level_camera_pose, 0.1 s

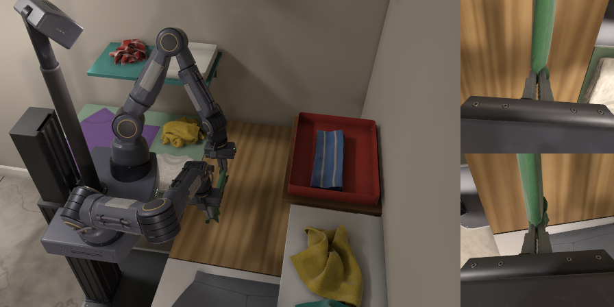R -97 1206 932, 14 99 2, 97 -13 -22, 3. L -50 1206 1149, 12 99 -8, -97 13 22, 4. Base. Camera 2154, -1 70 72, 100 2 0
R476802483514599502597487478003 L488802537512599492403513522004 B500500500

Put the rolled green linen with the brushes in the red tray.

R478797484516599502596485478004 L490797538513599491404515522005
